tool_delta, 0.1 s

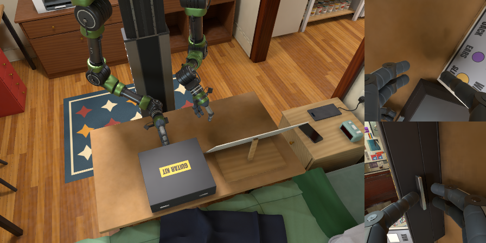R -125 1145 791, 29 43 -86, -9 90 42, 19, tips 0 -18 144, 12 17 146, -12 18 147. L 74 1049 886, 19 97 -14, 65 -23 -72, 46, tips 0 32 146, 12 -31 147, -12 -31 147. Base. Camera 1198, -3 77 63, 100 4 0

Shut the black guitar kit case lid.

R501504483496499500512t500495501i500505500m500504500 L501501495500500500509t500503500i500497500m500497500 B500500500
